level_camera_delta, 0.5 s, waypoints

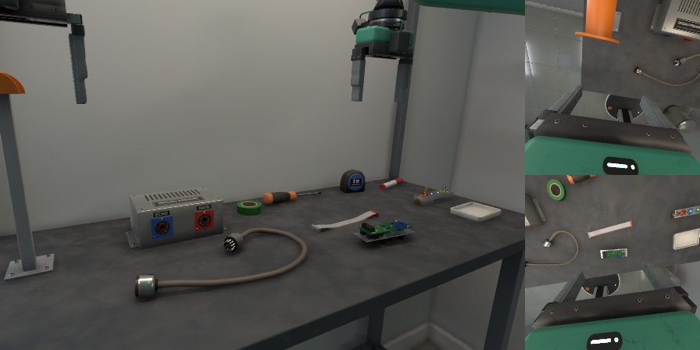R 233 -2 680, 0 100 0, 87 0 49, 110. L -264 4 365, 0 100 0, 87 0 49, 110. Camera 290, 1 24 97, 100 -2 0

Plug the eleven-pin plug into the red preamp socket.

R474512488502479498500 L500500500
